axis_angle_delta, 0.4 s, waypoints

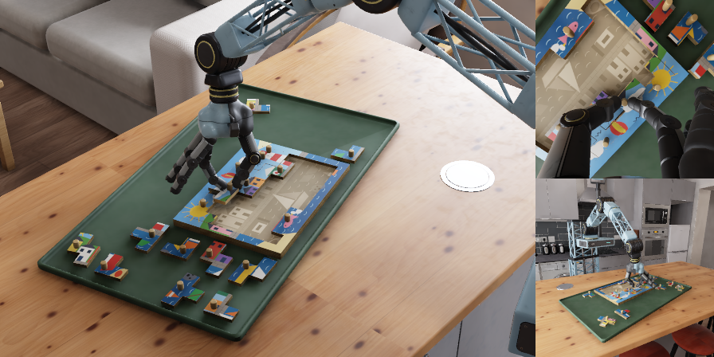R 840 -172 61, -13 22 -97, 80 60 3, 9, tips 0 -18 176, 30 115 165, 0 15 178, -30 120 162. Base. Camera 73 1161 1160, 37 -73 -58, -90 -44 -3

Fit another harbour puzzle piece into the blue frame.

position: 0.0 -0.1 -0.5; gripper: 0.0; thumb: 0.0 0.1 -0.1; index: 0.0 0.0 0.0; middle: 0.0 -0.3 -0.1; ring: 0.0 0.0 0.0
base: 0.0 0.0 0.0
